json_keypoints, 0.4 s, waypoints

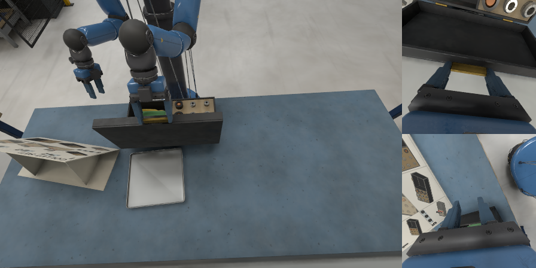R 364 -300 153, 34 -9 -94, -84 43 -34, 40. L 643 15 316, 44 -2 -90, 5 100 0, 80. Base. Camera 958 144 788, -46 1 -89, 10 99 -4
{"right": {"points": [323.9, -288.3, 265.5, 389.3, -312.7, 163.4, 338.9, -286.7, 142.7]}, "left": {"points": [590.0, 17.8, 423.5, 645.3, 64.8, 315.7, 639.9, -34.9, 315.7]}, "base": [0.0, 0.0, 0.000]}

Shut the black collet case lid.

{"right": {"points": [323.8, -288.0, 265.6, 389.3, -312.4, 163.5, 338.9, -286.5, 142.8]}, "left": {"points": [539.2, 21.0, 424.7, 601.6, 65.3, 320.8, 596.4, -29.5, 320.6]}, "base": [0.0, -0.2, 0.000]}
